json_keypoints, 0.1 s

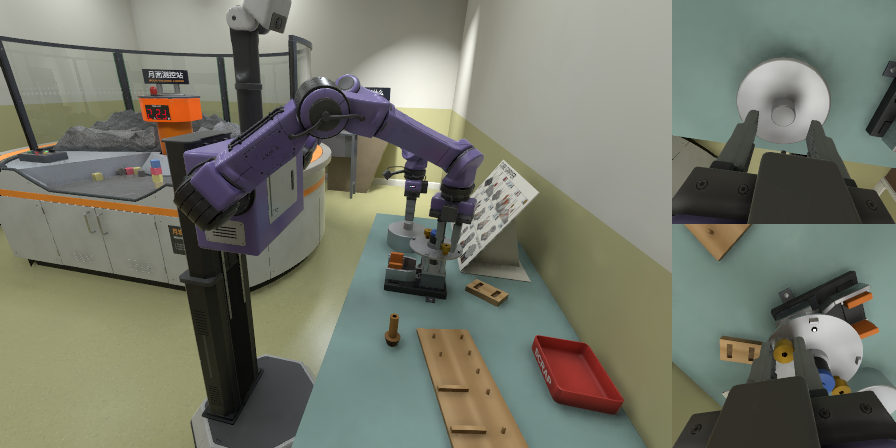R 565 -24 151, 0 0 -100, -96 27 0, 24. L 469 261 116, 0 0 -100, 0 -100 0, 57. Base. Camera 466 -782 507, -22 89 -40, 97 24 2
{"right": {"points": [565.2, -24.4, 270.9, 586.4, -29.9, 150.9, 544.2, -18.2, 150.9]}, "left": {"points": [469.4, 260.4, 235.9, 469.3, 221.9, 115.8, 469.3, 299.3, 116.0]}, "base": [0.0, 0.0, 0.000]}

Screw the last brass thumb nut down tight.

{"right": {"points": [564.6, -23.6, 270.8, 593.1, -31.1, 150.8, 536.4, -15.4, 150.8]}, "left": {"points": [469.1, 260.7, 235.9, 469.1, 222.3, 115.8, 469.1, 299.7, 116.0]}}
